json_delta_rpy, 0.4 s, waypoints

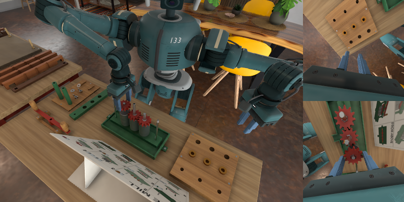R 342 -65 974, 0 0 -100, 99 -15 0, 56. L 306 385 1029, 1 0 -100, -82 -58 -1, 27. Base. Camera 740 201 1475, -66 -24 -72, -38 92 5

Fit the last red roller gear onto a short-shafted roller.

{"right": {"position": {"x": -0.1, "y": 0.2, "z": -9.0}, "rotation": {"roll": 0.0, "pitch": -0.1, "yaw": 0.0}, "grip": 0.42}, "left": {"position": {"x": -0.1, "y": 0.2, "z": 0.0}}, "base": {"forward": -0.2, "left": 0.0, "turn_left": 0.0}}
